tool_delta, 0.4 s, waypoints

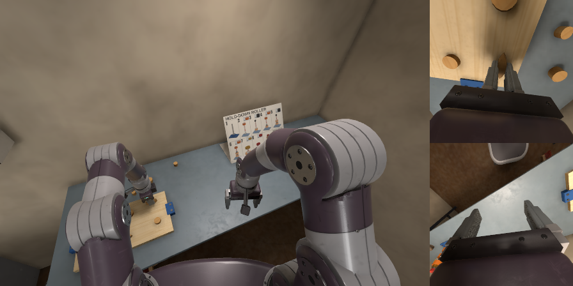R 99 611 310, 0 100 0, -100 0 -5, 94. L -321 816 431, 1 100 0, -39 0 92, 18. Base. Camera 860, 0 69 72, 100 0 0

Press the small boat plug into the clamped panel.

L500500504500500500482 B500500500
